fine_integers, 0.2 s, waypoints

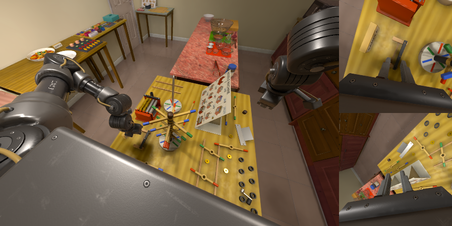R 547 -222 419, 41 -29 -86, -81 32 -49, 26. L 331 327 135, 23 1 -97, 21 -98 3, 28. Base. Head 22 54. Camera 118 28 760, 55 22 -81, 37 -93 0
54693,-22159,41921,-15717,23863,-7186,2580,33067,32731,13475,30928,3288,3653,2780,0,0,0,3840,9419

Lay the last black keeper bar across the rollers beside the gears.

54705,-22206,41899,-15717,23862,-7176,2580,32304,30419,11405,31168,1446,4027,2780,3,0,-2,3830,9422
